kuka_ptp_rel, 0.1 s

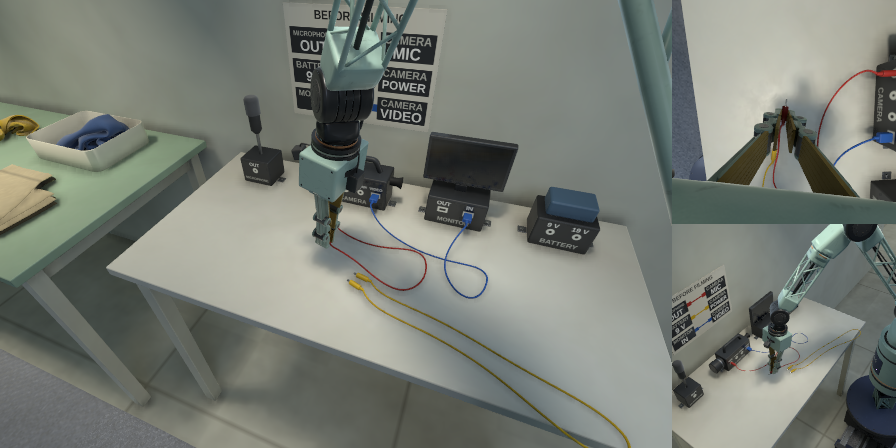R joints -10 34 114 10 26 -40, 742 149 81, 11 9 -99, 66 -75 0, 11. Torso joints 25. Base. Camera 162 279 631, 73 -20 -66, -28 -96 -3

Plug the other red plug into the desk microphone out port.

PTP_REL {A1 -0.94, A2 0.83, A3 -3.04, A4 -2.04, A5 1.83, A6 8.52}
GRIP(0.1)
